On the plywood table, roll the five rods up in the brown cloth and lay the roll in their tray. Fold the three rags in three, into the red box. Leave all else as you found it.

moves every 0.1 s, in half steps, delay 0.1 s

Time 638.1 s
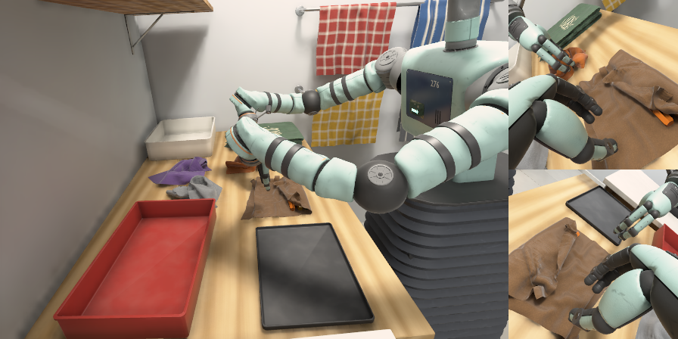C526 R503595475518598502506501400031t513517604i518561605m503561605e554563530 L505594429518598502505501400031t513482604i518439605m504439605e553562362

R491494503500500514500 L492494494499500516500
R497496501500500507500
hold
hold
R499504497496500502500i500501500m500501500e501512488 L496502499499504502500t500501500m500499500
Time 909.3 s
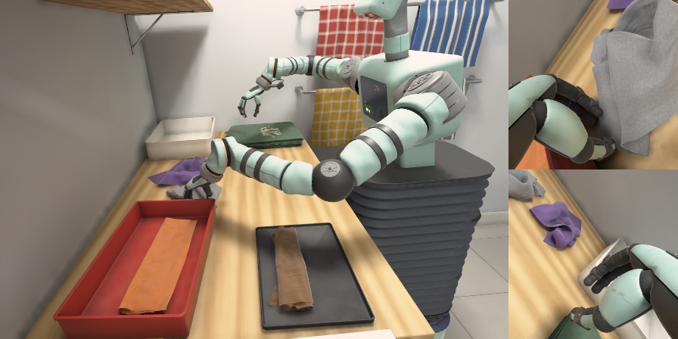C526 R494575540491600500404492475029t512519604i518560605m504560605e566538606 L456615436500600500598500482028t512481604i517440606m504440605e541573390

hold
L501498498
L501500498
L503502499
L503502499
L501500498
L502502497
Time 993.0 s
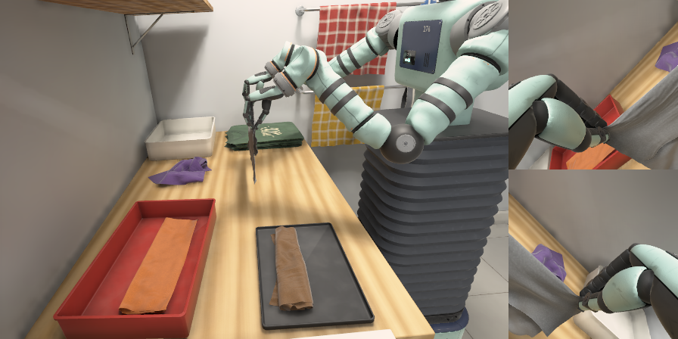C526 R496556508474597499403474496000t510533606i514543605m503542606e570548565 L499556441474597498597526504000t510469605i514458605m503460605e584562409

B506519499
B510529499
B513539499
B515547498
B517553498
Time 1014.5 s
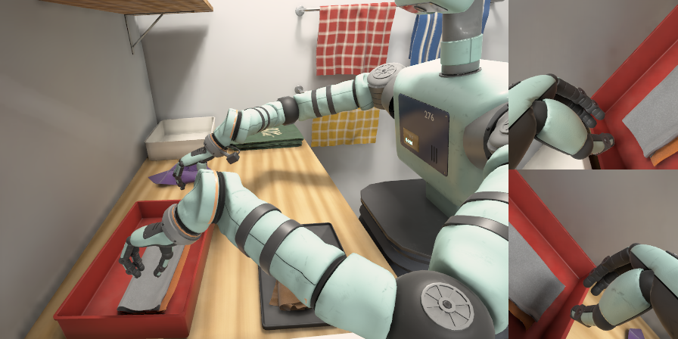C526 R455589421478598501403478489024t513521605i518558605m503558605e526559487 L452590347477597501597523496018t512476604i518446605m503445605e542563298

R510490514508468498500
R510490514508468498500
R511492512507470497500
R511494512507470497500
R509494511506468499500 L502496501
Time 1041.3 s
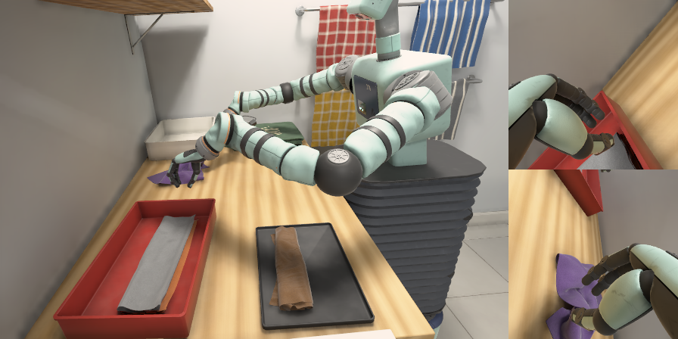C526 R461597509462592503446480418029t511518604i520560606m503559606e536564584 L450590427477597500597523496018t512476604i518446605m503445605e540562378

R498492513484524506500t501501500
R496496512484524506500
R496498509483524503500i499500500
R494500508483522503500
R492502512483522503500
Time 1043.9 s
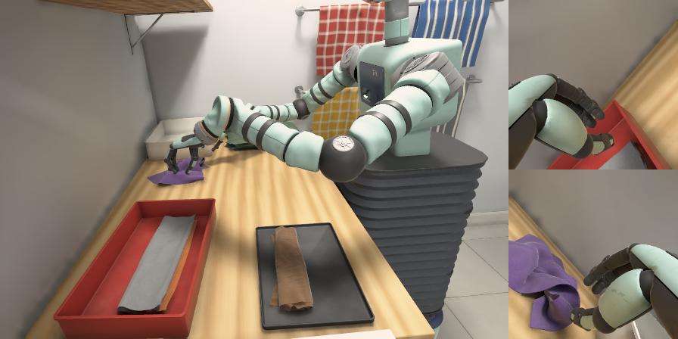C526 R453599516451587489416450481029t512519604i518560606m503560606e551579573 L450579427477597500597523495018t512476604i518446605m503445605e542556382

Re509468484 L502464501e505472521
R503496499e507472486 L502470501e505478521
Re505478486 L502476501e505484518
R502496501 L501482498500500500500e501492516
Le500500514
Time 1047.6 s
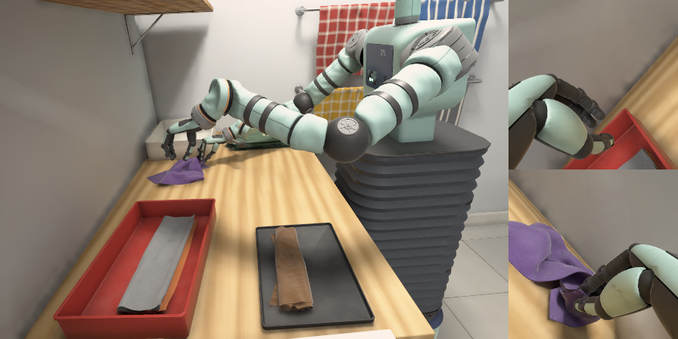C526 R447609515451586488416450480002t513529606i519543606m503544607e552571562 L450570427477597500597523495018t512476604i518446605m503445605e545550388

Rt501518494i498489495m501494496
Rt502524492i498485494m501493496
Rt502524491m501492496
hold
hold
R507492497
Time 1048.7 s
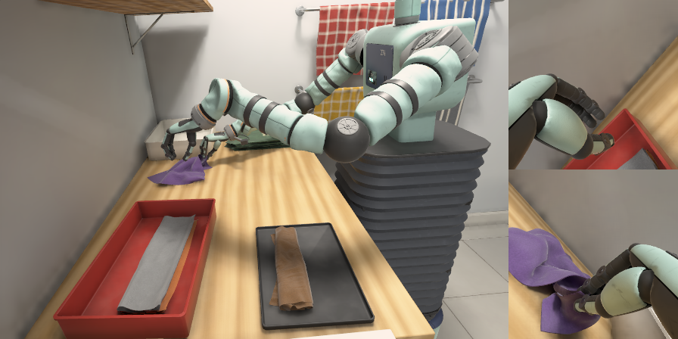C526 R450605514451586488416450480000t513530606i519542606m503543607e554572564 L450570427477597500597523495018t512476604i518446605m503445605e545550388

R516474494
R516474494
R517474493
R517474493
R517476493
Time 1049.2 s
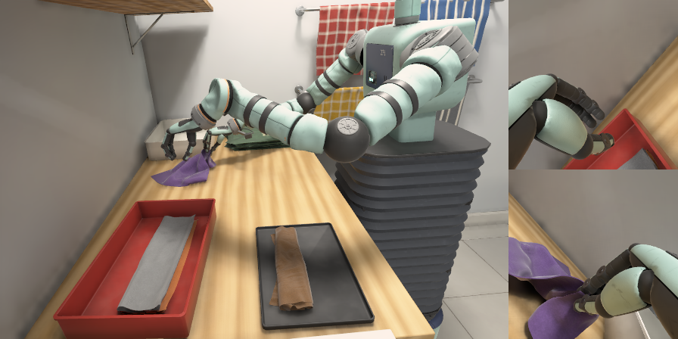C526 R454599512451586488416450480000t513530606i519542606m503543607e555572566 L450570427477597500597523495018t512476604i518446605m503445605e545550388

R516476494
R513480495
R509486497
hold
R503494499
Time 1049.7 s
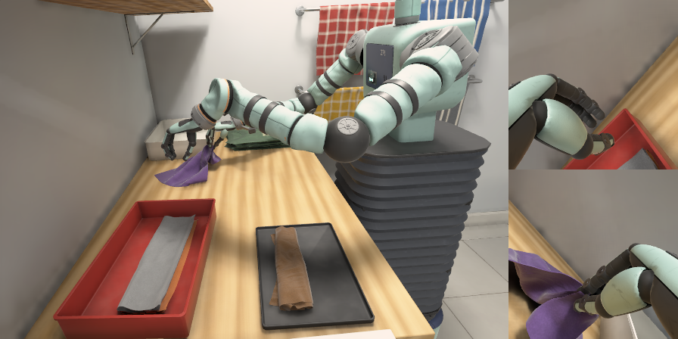C526 R458595510451586488416450480000t513530606i519542606m503543607e556573567 L450570427477597500597523495018t512476604i518446605m503445605e545550388

hold
hold
hold
hold
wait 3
R502490501 L503490499e499502512
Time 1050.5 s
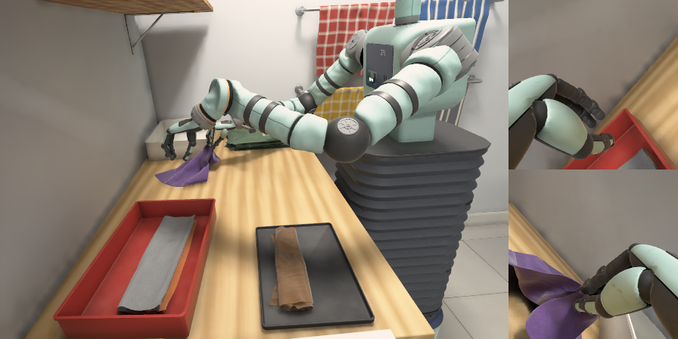C526 R458594510451586488416450480000t513530606i519542606m503543607e556573567 L450570427477597500597523495018t512476604i518446605m503445605e545550388

R502474501e510496478 L504474501e502494518
R503458499e521492459 L504458501e504478522
R504450498e521480456 L504450501e506468526
R503452499e518472459 L504452501e505466528
R503466499e516472463 L503464499e506470526
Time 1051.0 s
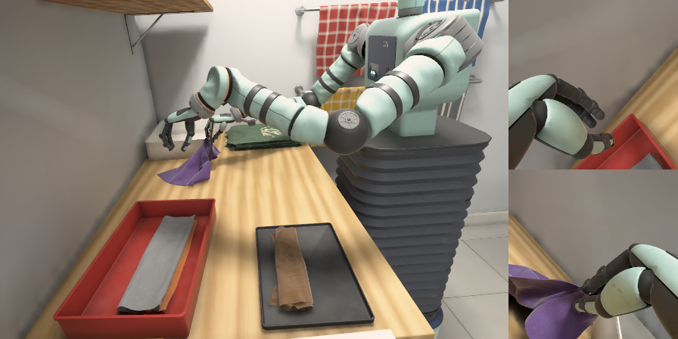C526 R457586510451586488416449480000t513530606i519542606m503543607e560570561 L450562427477597501597523495018t512476604i518446605m503445605e546546392

R503480499e514480466 L500480500e505480525
R502496501e508496474 L499496502e502498521
Re502504487
hold
L503494499
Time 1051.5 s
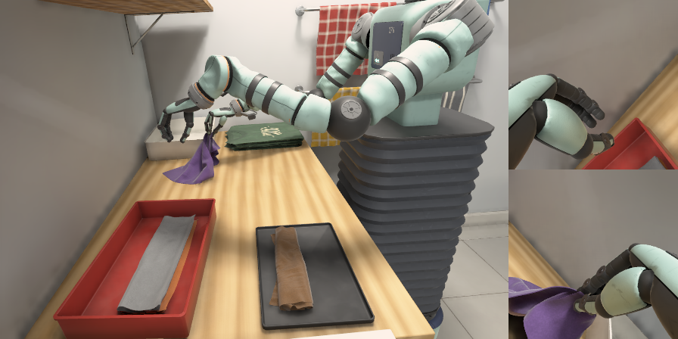C526 R458582510451587488416450480000t513530606i519542606m503543607e564567554 L450558427477597500597523495018t512476604i518446605m503445605e548542397

hold
R503494499
hold
R507492497501500498500 L507496500500502500500t500505500i500495500m500495500
R516484494502500497500 L517498500501506498500
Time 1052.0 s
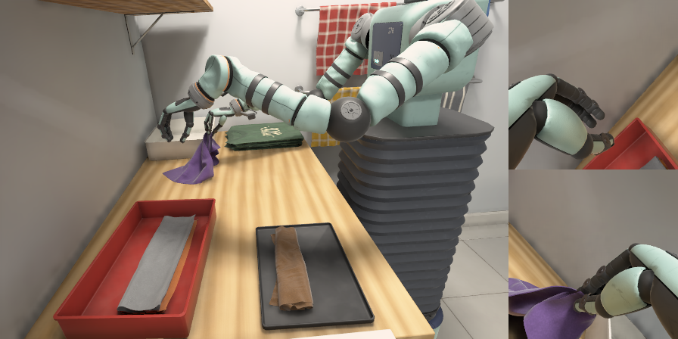C526 R458582510451586488416450480000t513530606i519542606m503543607e564567554 L450558427477597500597523495018t512476604i518446605m503445605e548542397

R526474491503502495500 L527498499503510499500
R536466486505502493500 L537500499502514501500
R543462484506502492500 L544500496502516501500
R544460482506502492500 L546500497502516501500
R543460484504502491500e499502487 L544500499501516498500
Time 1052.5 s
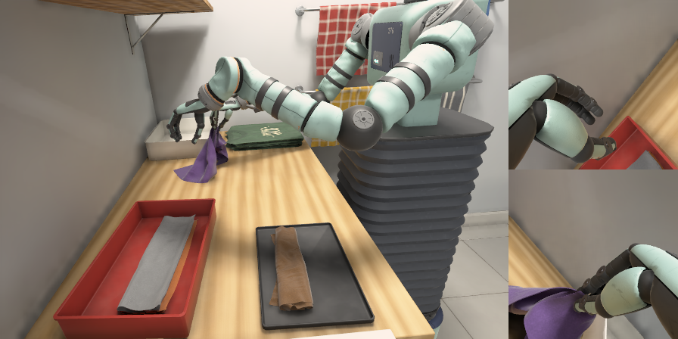C526 R465576507456589492413455479000t513530606i519542606m503543607e566569552 L458559426477597504596523486027t512481604i518441605m503440605e553546391

R542462485504502491500e490496500 L543500498501518498500
R541460482506502492500e489494495 L542502500503518499500
R541460482507502490500e486492493 L543504501503516499500
R540458484504502491500e482488495 L544502504502518501500
R540456484504502491500e480486498 L541504507502520501500
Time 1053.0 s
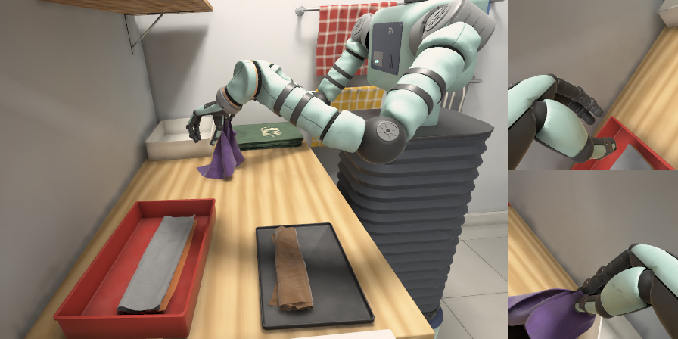C526 R477565503463593497409463479000t513530606i519542606m503542606e565569550 L470560426478597509593524471027t512481604i518441605m503440605e561550383

R539454486503500492500e477486494 L539506507504520501500
R538454487501500491500e481490485 L536508511504522501500
R536452486501500491500e476484486 L534508514503522502500
R534452487500500493500e471476497 L536508515503522502500
R535452488500500493500e472478491 L536510515504522501500
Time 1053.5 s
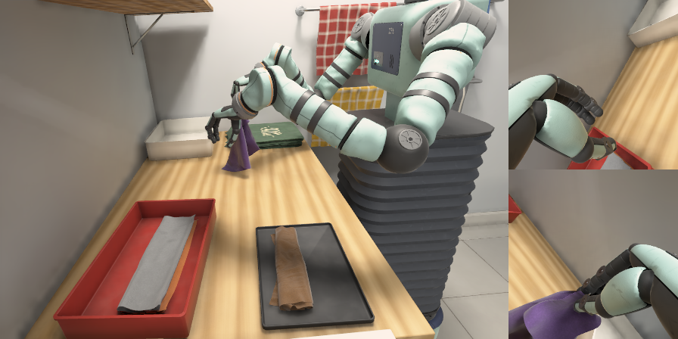C526 R488554498470595499407471479000t513530606i519542606m503542606e560565547 L480562429478596516584527454027t512481604i518441605m503440605e569553378

R535452488500500493500e472478481 L535508517504522501500
R535452488500500493500e468474483 L534508518504522501500
R534450489500500493500e467470484 L532510520504522501500
R531448490500500493500e466468482 L533508523506524502500
R530446492e466466482 L537510528506524502500
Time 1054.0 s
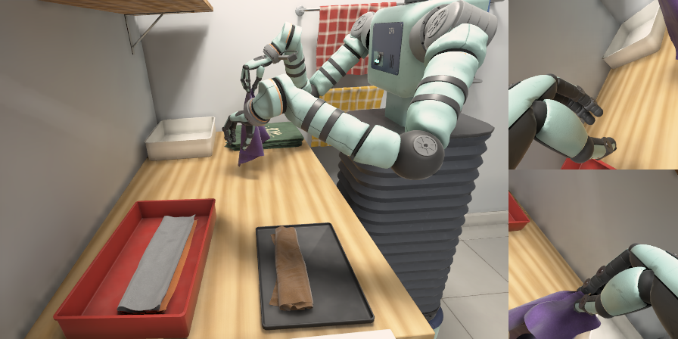C526 R497541495476597499405476479000t513530606i519542606m503542606e552559544 L489566434481595524572530438027t512481604i518441605m503440605e574555376

R530446492499500497500e468466483 L536510532506524502500
R528446491e459448503 L535510534507524500500
R523452494501500498500e445418547 L530508530507522500500
R517462500e450418558 L522506525504518501500
R513476502499500497500e472444537 L515502517503510499500
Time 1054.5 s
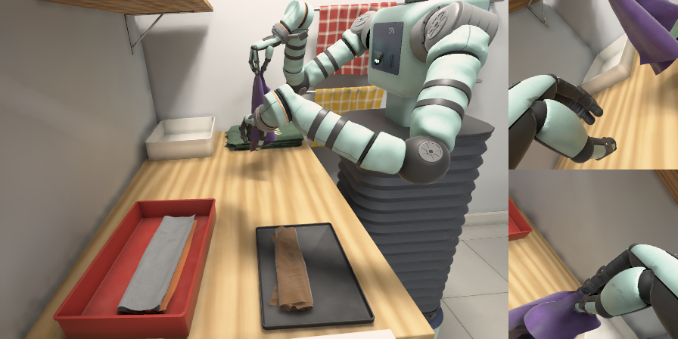C526 R504528492478598499405478479000t513530606i519542606m503542606e541545546 L498569442486593534556535425027t512481604i518441605m503440605e577558377

R508488503e490476515
Re499496502
L503498499
hold
hold
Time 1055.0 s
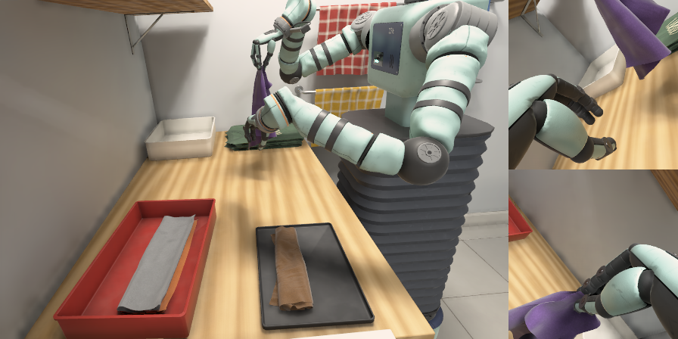C526 R506525492479598499404479479000t513530606i519542606m503542606e537537551 L500570444488593535553536423027t512481604i518441605m503440605e578558377

hold
hold
hold
hold
hold
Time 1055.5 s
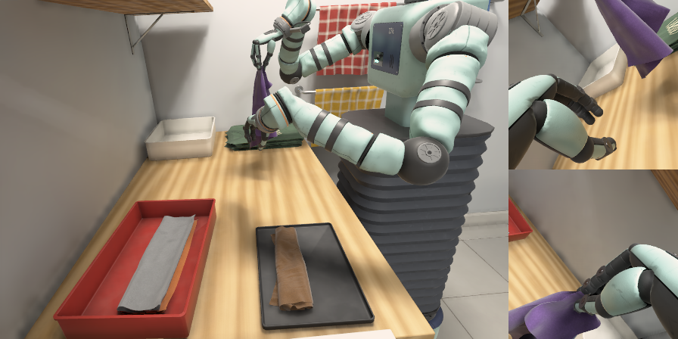C526 R506525492479598499404479479000t513530606i519542606m503542606e537537551 L500570444488593535553536423027t512481604i518441605m503440605e578558377

hold
hold
hold
hold
hold
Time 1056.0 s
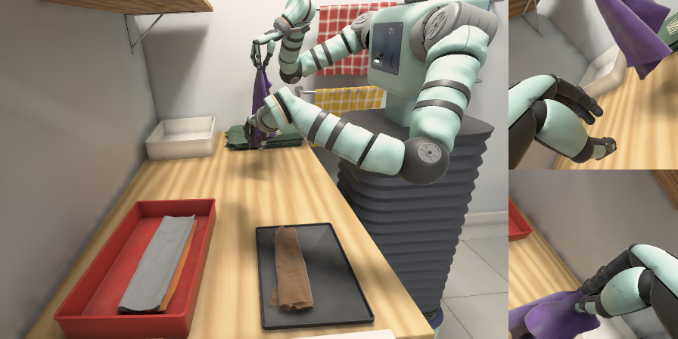C526 R506525492479598499404479479000t513530606i519542606m503542606e537537551 L500570444488593535553536423027t512481604i518441605m503440605e578558377

hold
hold
hold
hold
R505496503501494498500 L502496504501500498500
R505496503501488498500e510520490 L501496506502500494500
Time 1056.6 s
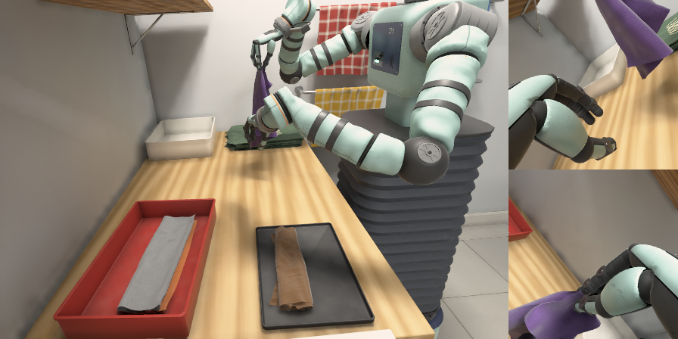C526 R506525492479598499405480478000t513530606i519542606m503542606e537537551 L500570444488593536553536423027t512481604i518441605m503440605e578558377

R503498502502482501500e512526489 L500496510501498491500
R502498501502478501500e511522495 L499496512502496490500
R503498502503476499500e508512503 L499494512504496488500
R503496502504476501500e505504511 L499494512504496488500
R503496502503476499500e503500517 L499494512502496487500
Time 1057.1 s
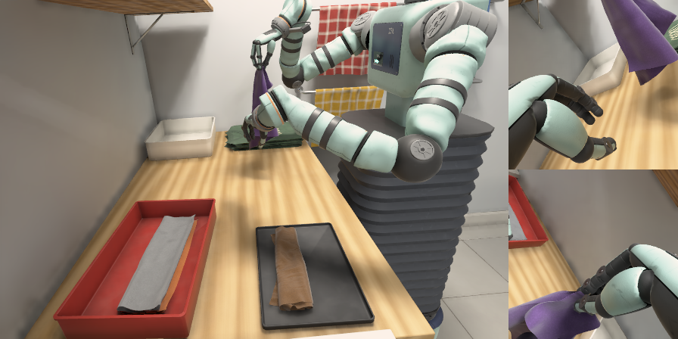C526 R506525492480598498411481460000t513530606i519542606m503542606e539542551 L500569446496592538559533426027t512481604i518441605m503440605e575557378

R503498502503476499500e502496521 L499494512502496487500
R503498502503476499500e502496521 L499496512504496488500
R503496502503476499500 L498496510504496488500
R502496501503476499500 L499496509504496488500
R502498501503476499500 L500494510504496488500
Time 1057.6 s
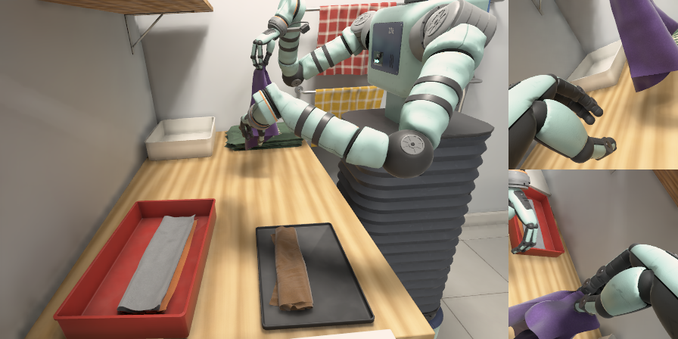C526 R506525492481598496422483439000t513530606i519542606m503542606e540541555 L499569449507591541565527429027t512481604i518441605m503440605e571555379

R503498502503476499500 L500494510504498488500
R504496501503476499500 L499494512504498488500
R503496499501476498500 L499494512504496488500
R502498501503476499500 L499496512504496488500
R503498502503476499500 L500496510504496488500
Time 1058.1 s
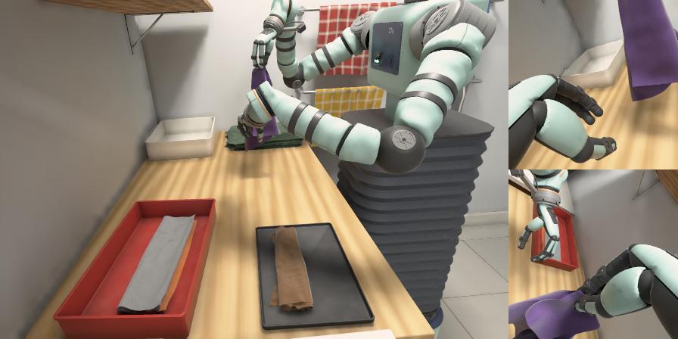C526 R506525492483598495439485422000t513530606i519542605m503542606e541543555 L499568452516588544570521432027t512481604i518441605m503440605e568553380

R503498502503476499500e501506491 L500494510502496487500
R502496501503476499500 L499494512502496487500
R502496501503476499500 L499496512504496488500
R502498501503476499500 L500496510504496488500
R502498501503476499500 L500496510504496488500
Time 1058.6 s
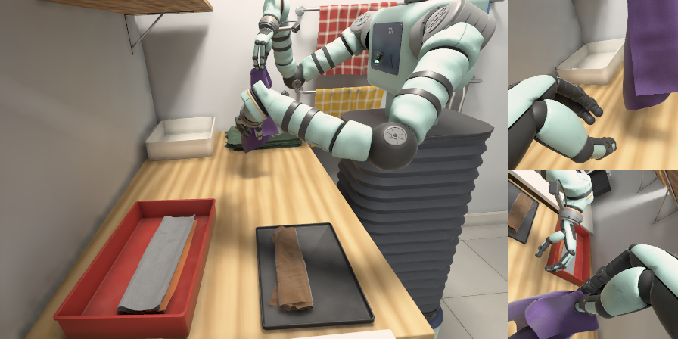C526 R506525492485599494459488410000t512530606i518542605m503542606e541543554 L498568455526584547575514435027t512481604i518441605m503440605e565552382

R502496501503476499500 L498496510504496488500
R502496501504476501500e497496491 L498496510504496488500
R502498501503476499500 L499496509504496488500
R503498499503476499500 L502496508504496488500
R503498499503476499500 L500496510504496488500
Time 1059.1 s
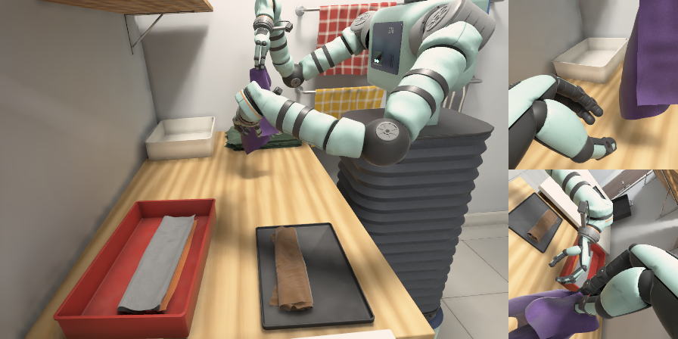C526 R506525492487599493481491402000t512528606i518541605m503541606e540542553 L498567458534579552579506439027t512481604i518441605m503440605e562551383

R503496502503476499500 L500494510502496490500
R503496502502482501500 L502494508501498491500
R502496501502488501500 L500496507502498494500
hold
hold
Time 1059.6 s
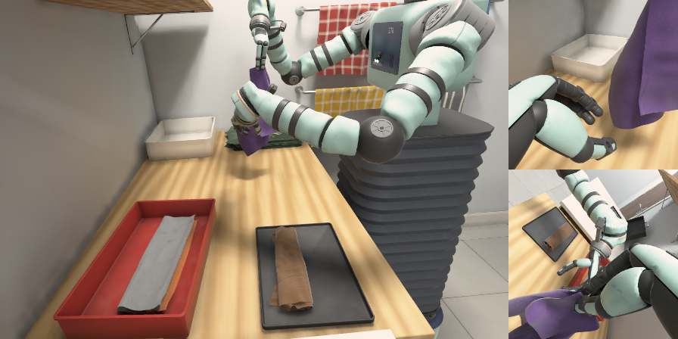C526 R506525492488599493498493400000t512528606i518541605m503541606e538539553 L497567460539574554581501441027t512481604i518441605m503440605e560550385

hold
hold
hold
hold
hold
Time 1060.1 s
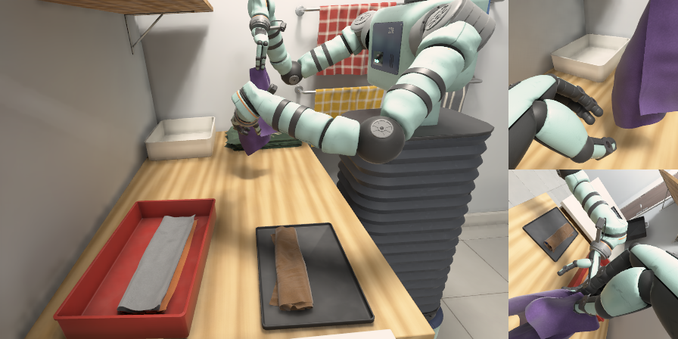C526 R506525492488599493498493400000t512528606i518541605m503541606e538539553 L497567460539574554581501441027t512481604i518441605m503440605e560550385

hold
hold
hold
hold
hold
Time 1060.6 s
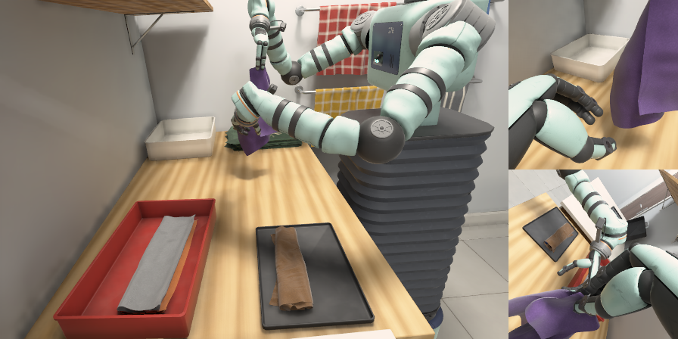C526 R506525492488599493498493400000t512528606i518541605m503541606e538539553 L497567460539574554581501441027t512481604i518441605m503440605e560550385

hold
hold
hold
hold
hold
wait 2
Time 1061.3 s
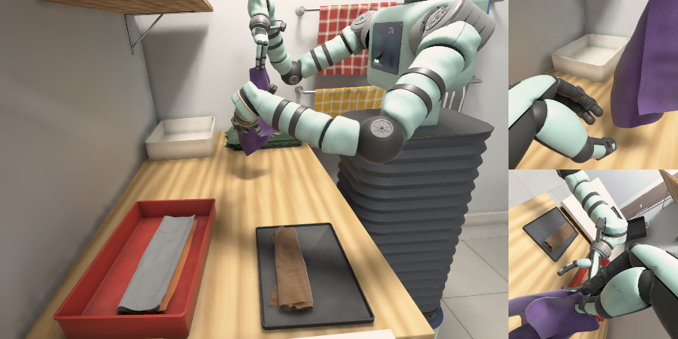C526 R506525492488599493498493400000t512528606i518541605m503541606e538539553 L497567460539574554581501441027t512481604i518441605m503440605e560550385

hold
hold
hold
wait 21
L504500508501496498500t500496500i500504500m500504500
L505504518501492498500i500503499m500502499
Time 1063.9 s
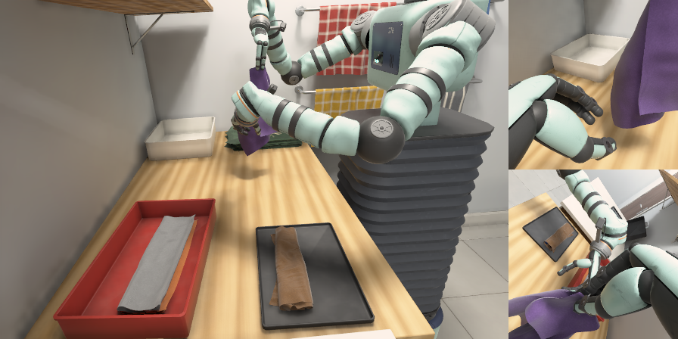C526 R506525492488599493498493400000t512528606i518541605m503541606e538539553 L497567460539574554581501441027t512481604i518441605m503440605e560550385

L503508527501488498500t500498500i500502500m500502500
L504512532501484498500t500497500i500502500m500502500
L503512534503482499500t501492498i499505499m500503499
L505512535504482498500t500499500i500501500m500501500
L504514532504482498500t500502500
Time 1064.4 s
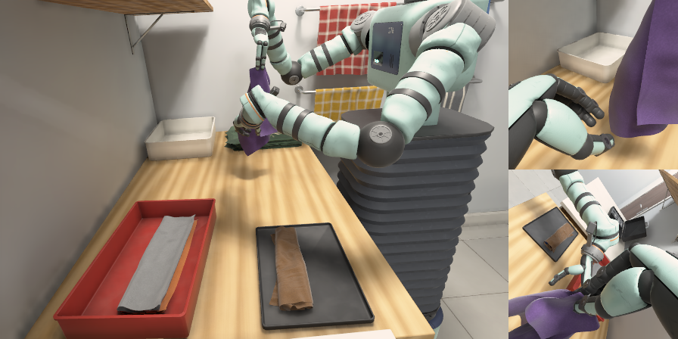C526 R506525492488599493498493400000t512528606i518541605m503541606e538539553 L497570467533573560587500452017t513475604i518446605m503444605e562553388

L504512532503482499500
L505510525501486498500
L505504518501490498500
L503500509
hold
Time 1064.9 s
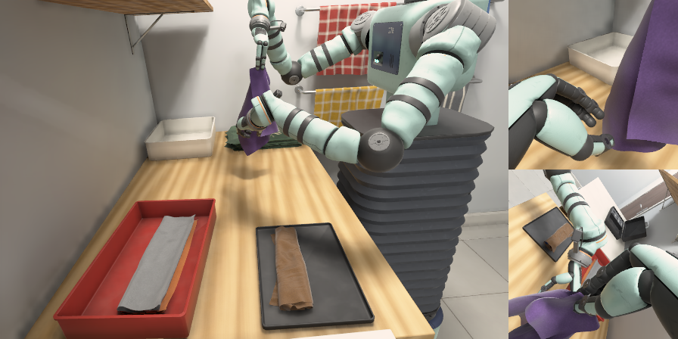C526 R506525492488599493498493400000t512528606i518541605m503541606e538539553 L498574475526571566593499465020t513477604i518445605m503444605e564558391

hold
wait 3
L501498498
hold
hold
hold
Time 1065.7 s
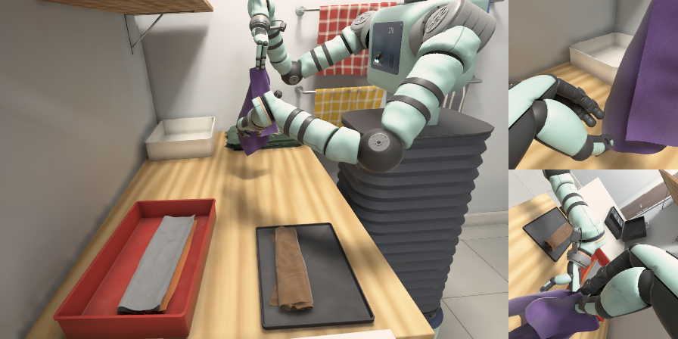C526 R506525492488599493498493400000t512528606i518541605m503541606e538539553 L498574475525571566594499465020t513477604i518445605m503444605e564558392

L505498503
L507498507
L510498510
L513498514
L514496515499502502500e502510511
L514496512
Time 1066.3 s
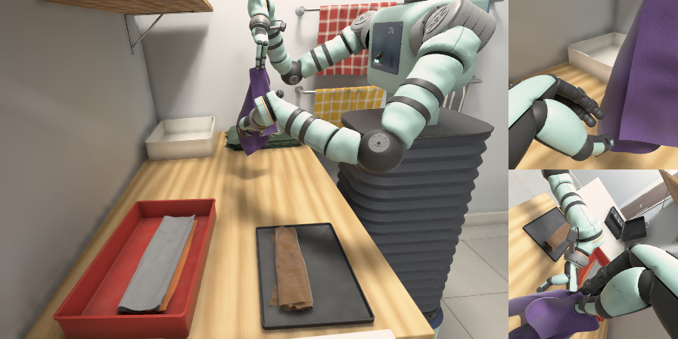C526 R506525492488599493498493400000t512528606i518541605m503541606e538539553 L499574477525571566594499465020t513477604i518445605m503444605e565559392

L512498511
L513498514502502501500
L513498514
L514498512
L514498512
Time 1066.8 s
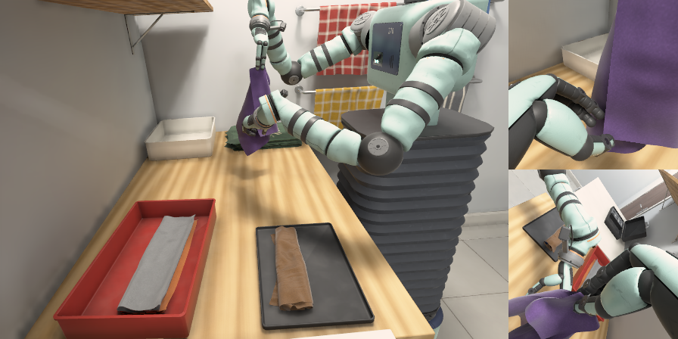C526 R506525492488599493498493400000t512528606i518541605m503541606e538539553 L502574481526571566593500464020t513477604i518445605m503444605e566561394

L513498514500502500500
L510498510
L508496506
L505496503
hold
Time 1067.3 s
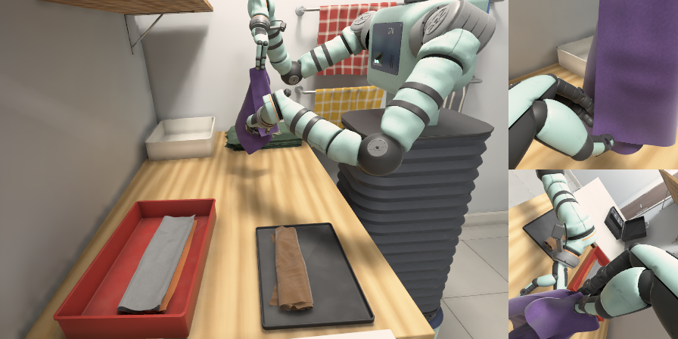C526 R506525492488599493498493400000t512528606i518541605m503541606e538539553 L505574483526571566593500463020t513477604i518445605m503444605e566562395

hold
hold
hold
hold
L503498502500512500500t500499500i500501500m500502500
L503498502500522500500t500496500i500504500m500505500
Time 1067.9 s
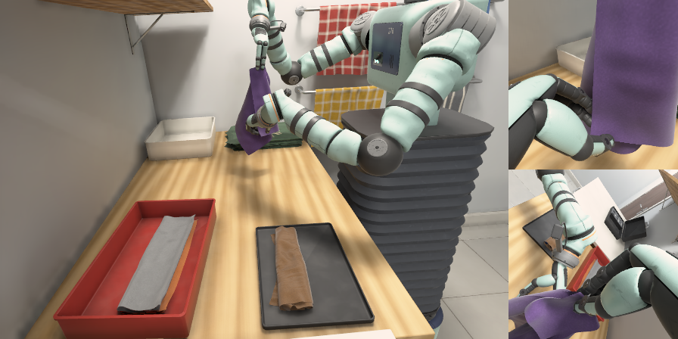C526 R506525492488599493498493400000t512528606i518541605m503541606e538539553 L505574484526571566593500463020t513477604i518445605m503444605e566562395

L502496501500516500500m500505500
Li500504500m500505500
Lt500497500i500504500m500505500
Li500504500m500505500
Lt500497501i500505500m500505500
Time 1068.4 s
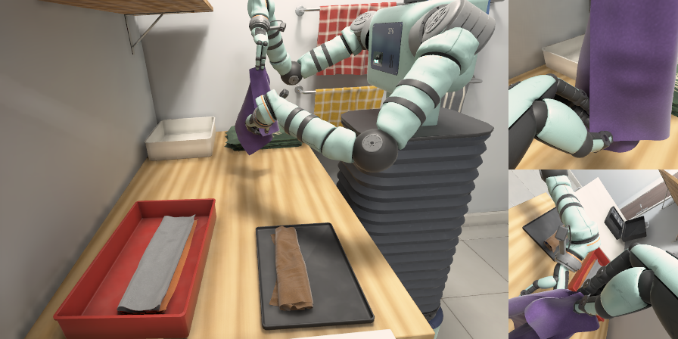C526 R506525492488599493498493400000t512528606i518541605m503541606e538539553 L505574484533571562588500453010t513473604i518450605m503451605e563560395

L502498501t500497501i500505500m500505500
Lt500496500i500505500m500506500
Lt500494500i500505500m500506500
Lt500494500i500505499m500505500
Lt500493499i500506498m500504499
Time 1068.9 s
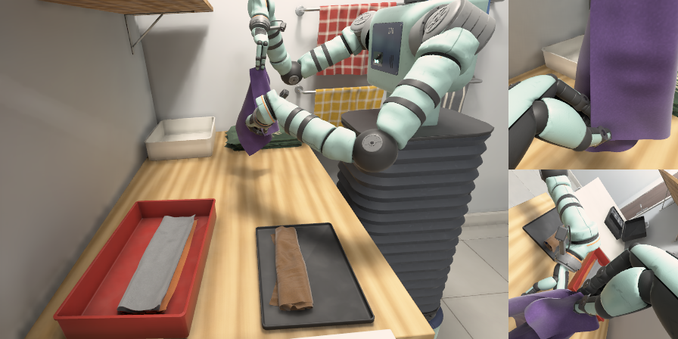C526 R506525492488599493498493400000t512528606i518541605m503541606e538539553 L505575484533571562588500453000t513469605i518456606m503458606e563560395

Lt500493498i499504499
Lt501485494i498509496m501507496
Lt502478491i498513494m501509495
Lt502477490i498514493m501510494
Li500514494m502509495
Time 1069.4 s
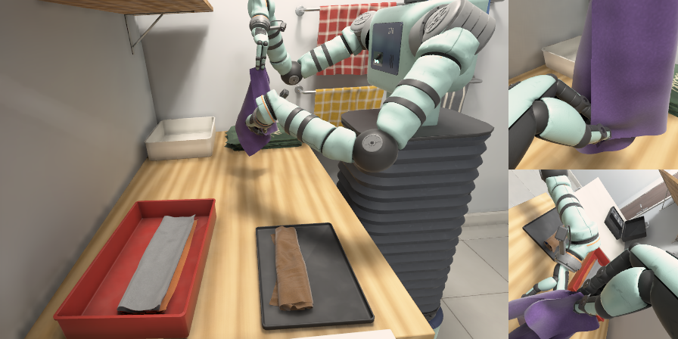C526 R506525492488599493498493400000t512528606i518541605m503541606e538539553 L505574484533571562588500453000t513467605i516458605m503460606e563560395

hold
hold
Lm502506497
hold
hold
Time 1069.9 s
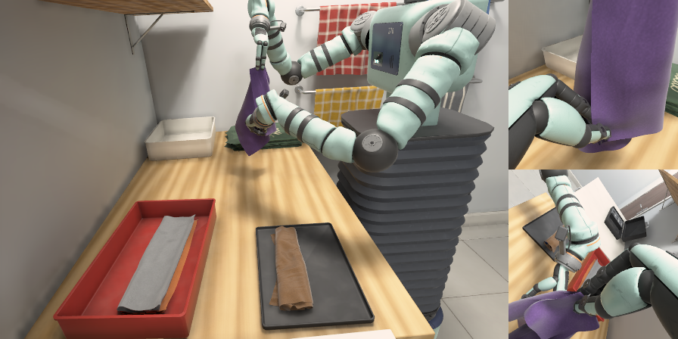C526 R506525492488599493498493400000t512528606i518541605m503541606e538539553 L505574484533571562588500453000t513467605i516458605m502463605e563560395

hold
hold
hold
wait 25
R504498501500504500500 L501492491497498501500
R503500502500512500500 L499484480493496503500
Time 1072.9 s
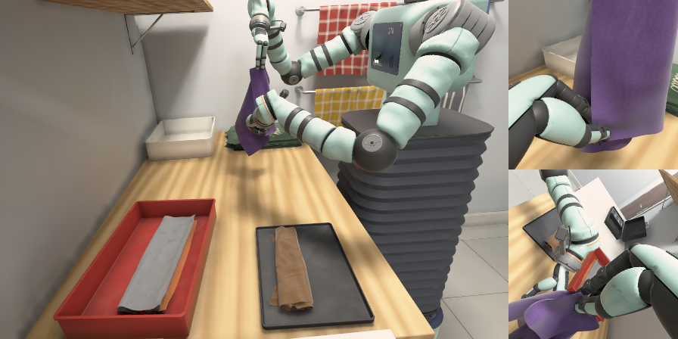C526 R506525492488599493498493400000t512528606i518541605m503541606e538539553 L505574484533571562588500453000t513467605i516458605m503463605e563560395

R502500501498518499500e507512497 L496478471489494505500
R502500501498522499500 L495476465488494506500
R502502504500526500500 L495474462488494506500
R502502504499526502500 L497472462487492505500
R502502504497526501500e508514498 L498470464485492507500
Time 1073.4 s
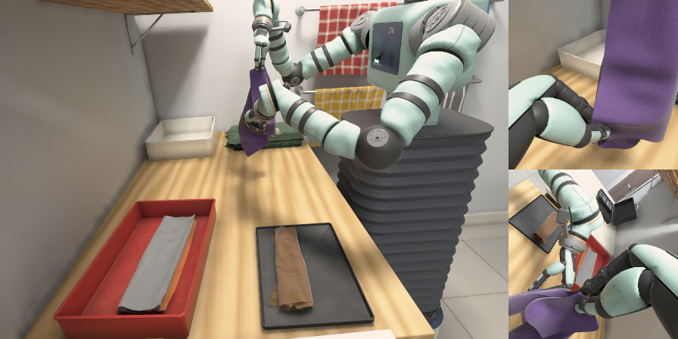C526 R506526493487599495480492402000t512528606i518541605m503541606e540541554 L504570476527578557591500458000t513467605i516458605m503463605e562555389

R504504505498526499500 L500468468484492506500
R504504505498526499500 L504464469482490505500
R504504505498526499500 L507462473482490505500
R505504506497526501500 L509460477484490506500
R505504506497526501500e508512503 L510460475483490507500
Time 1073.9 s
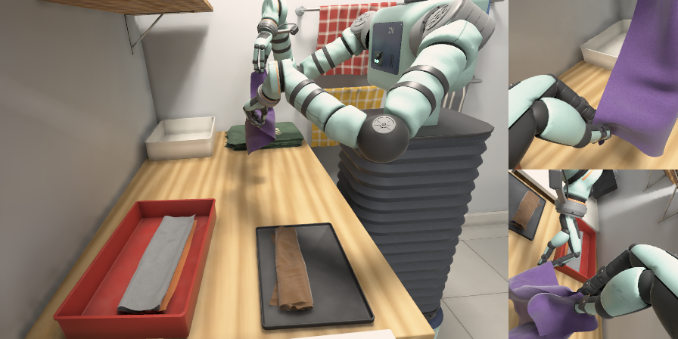C526 R506528494487599496456491411000t512528606i518540605m503541606e542543556 L503561466517587546594499466000t514467605i516458605m503463605e560547382

R505506506498526499500e506510502 L510460475481490506500
R505506506498526499500e505506506 L510460478481490506500
R505506506497526501500e505504506 L511460481481488506500
R505508506498526499500e504504508 L513460482481488506500
R504508508498526499500e504502508 L513462485480488508500
